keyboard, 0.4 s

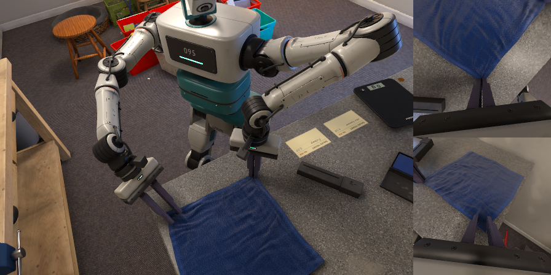R -176 722 345, 52 77 -37, -58 0 -82, 25. L 65 726 472, -1 100 -1, -94 0 33, 4. Camera 741, -8 75 65, 99 11 0

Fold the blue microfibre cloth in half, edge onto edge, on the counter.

R> f1 x14 L> x4
